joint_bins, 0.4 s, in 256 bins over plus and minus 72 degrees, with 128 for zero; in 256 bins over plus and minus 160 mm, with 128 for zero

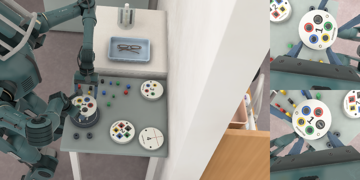R joints 121 30 -129 139 -112 41 57, 322 -51 915, 22 34 -92, 85 -53 1, 81. L joints 92 44 -100 126 -91 58 -7, 351 55 915, 2 -41 -91, -100 -3 -1, 81. Torso joints 367. Base. Camera 616 -941 2347, -2 60 -80, 99 12 7

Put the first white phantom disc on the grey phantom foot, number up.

110 128 128 124 109 134 134 185 120 127 122 125 117 122 128 185 127 128 128 128
